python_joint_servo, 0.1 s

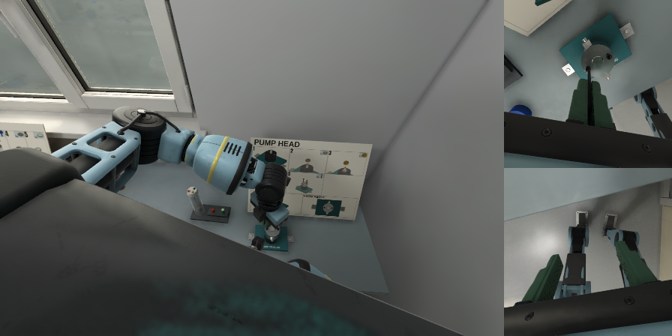R joints 36 0 -82 109 30 -111 75, 172 77 128, 1 0 -100, 30 -95 0, 70. L joints 83 26 -107 103 71 -71 -128, 374 97 133, 1 0 -100, -48 -88 0, 4. Torso joints 519. Base. Head 22 48. Camera 82 30 721, 62 25 -74, 37 -93 0
right.servo_j([0.627, -0.009, -1.426, 1.902, 0.524, -1.938, 1.301])
right.gripper.move(0.070)
left.servo_j([1.441, 0.462, -1.871, 1.789, 1.236, -1.231, -2.225])
left.gripper.move(0.004)
torso.move(0.519)
base.move(0.000, 0.000, 0.000)
head.move(0.384, 0.839)

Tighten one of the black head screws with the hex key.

right.servo_j([0.627, -0.009, -1.426, 1.901, 0.525, -1.937, 1.301])
left.servo_j([1.391, 0.461, -1.804, 1.783, 1.205, -1.278, -1.765])
left.gripper.move(0.000)
